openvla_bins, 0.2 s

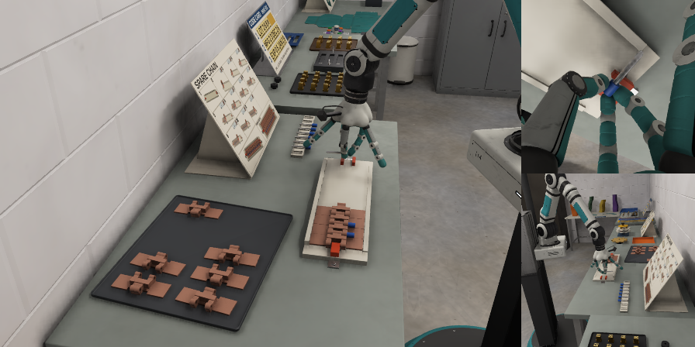R 234 -60 1396, -7 87 48, 46 -40 79, 9, tips 0 -12 147, 105 -34 136, 8 11 147, -7 10 147, -109 -36 133. Base. Camera 703, -2 -87 -50

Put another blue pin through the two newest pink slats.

135 150 89 129 127 127 0 128 128 128 128 128 128 128 128 128 128 128 128 128 128 128 128 128 128
